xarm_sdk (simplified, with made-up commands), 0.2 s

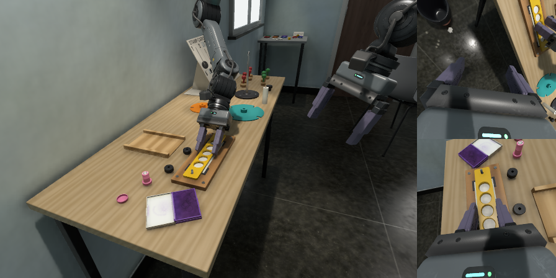R 429 -221 34, 75 0 -66, -1 -100 0, 41. L 446 88 171, 13 -33 -94, -65 -74 17, 94. Base. Camera 955 10 408, -79 -34 -51, -37 93 -4
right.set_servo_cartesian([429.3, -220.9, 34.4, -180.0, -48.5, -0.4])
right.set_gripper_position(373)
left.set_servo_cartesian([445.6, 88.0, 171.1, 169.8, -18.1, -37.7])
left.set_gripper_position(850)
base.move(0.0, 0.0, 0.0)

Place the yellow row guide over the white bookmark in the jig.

right.set_servo_cartesian([429.5, -220.9, 34.4, -179.9, -48.5, -0.4])
right.set_gripper_position(509)
base.move(-0.1, 0.0, 0.0)
